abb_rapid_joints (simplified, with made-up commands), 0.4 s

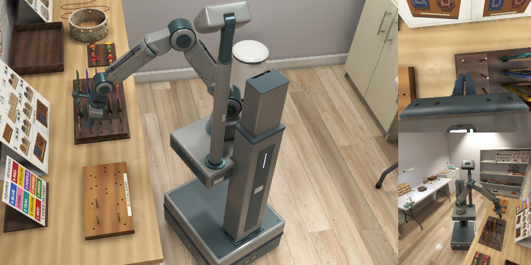R joints -57 25 12 102 -9 34 6, 295 522 76, 14 30 -94, 92 -39 1, 4. Torso joints 388. Base. Camera -1066 977 1458, 56 -42 -71, -56 -82 4
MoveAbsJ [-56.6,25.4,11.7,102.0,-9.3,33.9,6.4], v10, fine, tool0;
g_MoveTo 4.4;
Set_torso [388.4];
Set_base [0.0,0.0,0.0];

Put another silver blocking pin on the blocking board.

MoveAbsJ [-62.0,21.1,12.2,100.7,-10.3,39.6,12.6], v200, fine, tool0;
g_MoveTo 0.4;
Set_base [0.1,0.0,0.0];
